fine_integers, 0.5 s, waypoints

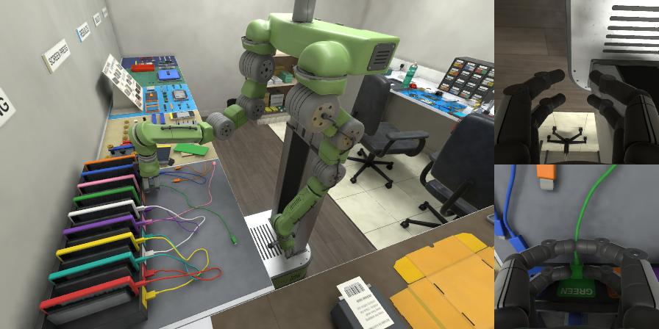R 568 -52 844, 10 -5 -99, 1 100 -5, 0, tips 19 -7 130, 18 5 130, -18 14 130, -18 -14 129. L 18 198 462, -27 0 -96, 0 -100 0, 30, tips 18 23 147, 18 -23 147, -18 -23 147, -18 23 147. Base. Camera 457 675 1495, -29 -72 -63, -94 35 4
56820,-5192,84363,178,30363,-819,0,1860,-662,13049,1842,542,13037,-1842,1388,12996,-1842,-1392,12949,1761,19768,46241,31130,40,-4210,3006,1842,2324,14672,1842,-2282,14680,-1842,-2281,14680,-1842,2305,14657,0,0,0

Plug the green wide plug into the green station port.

56959,-5177,84329,210,30370,-798,0,1859,1038,11615,1842,-2034,10825,-1842,-1225,11087,-1842,1179,11125,1767,19769,46240,31133,39,-4196,3032,1842,2330,14595,1842,-2314,14689,-1842,-2314,14689,-1842,2294,14712,15,2,1
